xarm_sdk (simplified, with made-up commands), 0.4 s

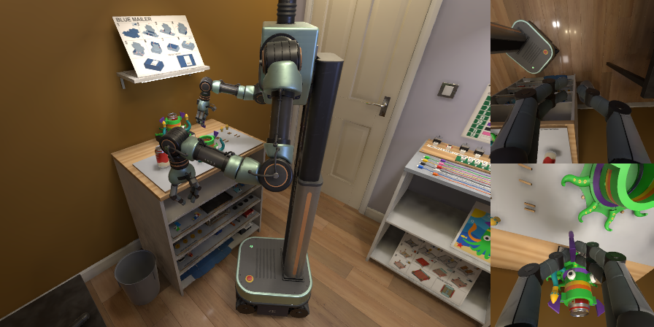R 479 -394 1025, 20 -7 -98, 34 94 1, 3, tips 0 -10 145, 12 10 146, -12 10 146. L 371 335 1044, -4 -2 -100, 74 67 -4, 13, tips 0 16 145, 12 -15 147, -12 -15 147. Base. Camera 126 990 1625, 5 -84 -54, -100 -7 1
right.set_servo_cartesian([478.6, -394.2, 1025.0, 179.7, 12.2, 160.0])
right.set_gripper_position(17)
right.move_thumb(0.0, -9.6, 144.8)
right.move_index(11.5, 10.0, 146.2)
right.move_middle(-11.5, 10.0, 146.2)
left.set_servo_cartesian([371.0, 335.3, 1044.3, -177.6, -0.3, 132.1])
left.set_gripper_position(91)
left.move_thumb(0.0, 15.9, 145.4)
left.move_index(11.5, -14.5, 146.7)
left.move_middle(-11.5, -14.7, 146.6)
base.move(0.0, 0.0, 0.0)

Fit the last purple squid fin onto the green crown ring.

right.set_servo_cartesian([482.7, -313.4, 1026.9, 179.4, 16.0, 197.9])
right.set_gripper_position(0)
right.move_thumb(0.0, 5.6, 137.0)
right.move_index(11.5, -2.3, 141.0)
right.move_middle(-11.5, -2.3, 141.0)
left.set_servo_cartesian([370.9, 335.1, 1044.4, -177.6, -0.4, 132.1])
left.set_gripper_position(89)
left.move_thumb(0.0, 15.6, 145.3)
left.move_index(11.5, -14.6, 146.7)
left.move_middle(-11.5, -14.0, 146.5)
base.move(0.0, 0.3, 0.0)
